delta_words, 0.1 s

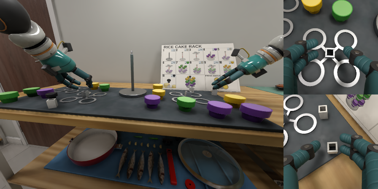R 336 88 413, -54 72 43, 62 0 78, 33, tips 0 -27 146, 12 23 147, -12 24 147. L -238 77 374, 11 73 68, 99 0 -16, 43, tips 0 31 146, 12 -30 147, -12 -30 147. Camera 143, 0 30 95, 100 0 0

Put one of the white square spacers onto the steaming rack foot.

R right 1 down 16 close 10t500505500i500494500m500494500 L right 0 open 1t500500500i500499500m500499500
